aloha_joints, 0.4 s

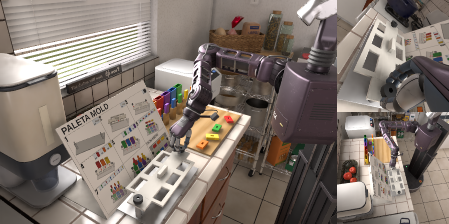R joints 94 39 -110 125 50 -50 59, 435 -15 82, 0 0 -100, 74 68 0, 25, tips 12 18 105, 20 55 106, 5 56 105, -9 33 56, -18 33 50. Torso joints 729. Base. Camera 473 739 643, 2 -88 -48, -100 -4 3
[1.638, 0.681, -1.924, 2.174, 0.867, -0.875, 1.037, 0.31, 0.012, 0.018, 0.105, 0.020, 0.055, 0.106, 0.005, 0.056, 0.105, -0.009, 0.033, 0.056, -0.018, 0.033, 0.050, 0.729, 0.000, 0.000, 0.000]

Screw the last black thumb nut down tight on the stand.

[1.569, 0.595, -1.854, 2.232, 0.734, -1.250, 1.515, 0.10, 0.013, 0.027, 0.103, 0.019, 0.048, 0.105, 0.005, 0.053, 0.105, -0.009, 0.034, 0.054, -0.017, 0.033, 0.049, 0.730, 0.000, 0.000, 0.000]
